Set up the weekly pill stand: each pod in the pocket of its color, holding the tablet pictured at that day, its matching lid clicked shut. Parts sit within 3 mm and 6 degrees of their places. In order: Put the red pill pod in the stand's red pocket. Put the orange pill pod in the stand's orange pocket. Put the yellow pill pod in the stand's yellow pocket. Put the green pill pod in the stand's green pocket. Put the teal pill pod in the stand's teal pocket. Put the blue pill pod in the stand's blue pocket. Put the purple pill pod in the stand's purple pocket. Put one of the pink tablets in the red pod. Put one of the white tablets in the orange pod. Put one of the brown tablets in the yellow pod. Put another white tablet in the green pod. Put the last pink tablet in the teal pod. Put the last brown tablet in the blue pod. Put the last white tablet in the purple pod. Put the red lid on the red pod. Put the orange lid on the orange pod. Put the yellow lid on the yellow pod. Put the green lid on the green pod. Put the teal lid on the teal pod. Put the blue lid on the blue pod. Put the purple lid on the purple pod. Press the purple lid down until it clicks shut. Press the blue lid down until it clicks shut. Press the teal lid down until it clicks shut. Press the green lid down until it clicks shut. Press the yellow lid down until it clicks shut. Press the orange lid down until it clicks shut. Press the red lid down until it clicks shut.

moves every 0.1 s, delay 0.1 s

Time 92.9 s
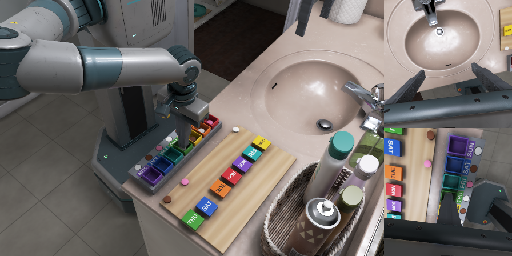C547 R492669393500600500421500561015e421573356 L586622468500600500430500428128e596574550

R499495500500500500539
hold
hold
hold
R499494501
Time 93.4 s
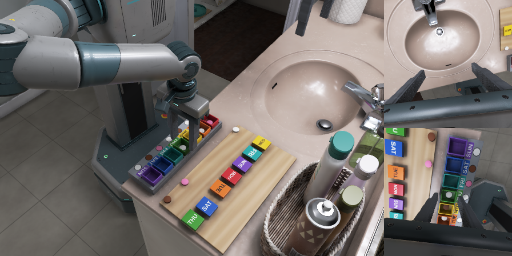C547 R492668392500600500421500561054e421572356 L586622468500600500430500428128e596574550

R499489498
R500486486500501500500
R501488471
R501493454
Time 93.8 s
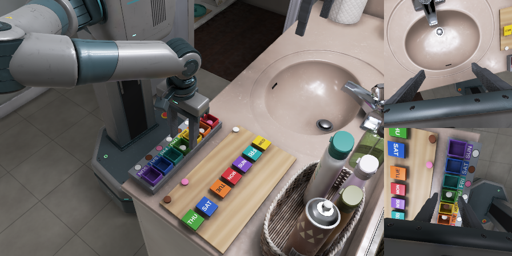C547 R492665390500600500421500561054e418571356 L586622468500600500430500428128e596574550

R501499443500501500478e482509496
R500508445
R500515454
R500518472
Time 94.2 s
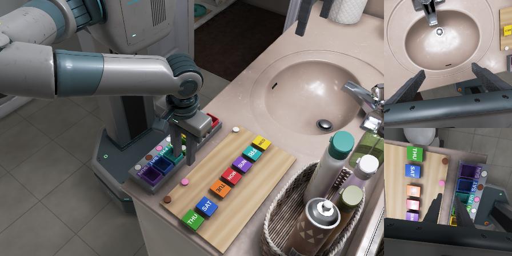C547 R493665371500600501421499562032e412575355 L586622468500600500430500428128e596574550

R500516487
R500510497
hold
hold
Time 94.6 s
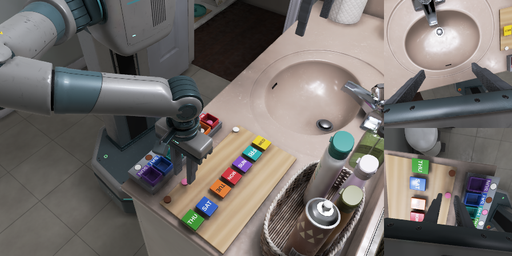C547 R493671366499600500421499562032e413578354 L586622468500600500430500428128e596574550

R499499501
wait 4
R500499502
hold
hold
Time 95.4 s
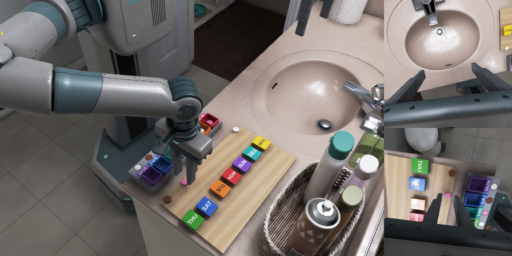C547 R493671366500600500421500562032e413578354 L586622468500600500430500428128e596574550

hold
hold
R499505500
R500512500
R500516500
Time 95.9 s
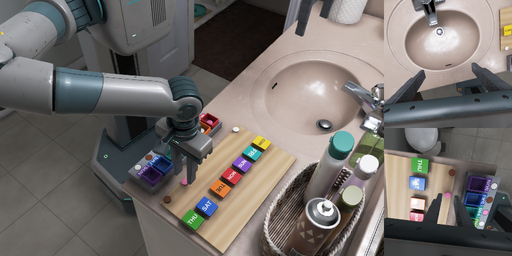C547 R493672366500600500421500562032e413579354 L586622468500600500430500428128e596574550

R500515500
R499510501500501499500
R499505501
hold
